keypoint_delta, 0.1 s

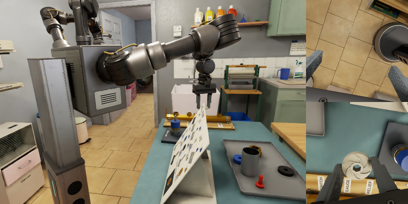R 258 289 921, 0 100 0, -99 0 -14, 45. L -364 28 1383, 20 98 -1, -4 0 -100, 110. Base. Camera 490, -1 27 96, 100 3 0

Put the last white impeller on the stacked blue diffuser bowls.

R464501517493500510509500491 L500500500 B500500500
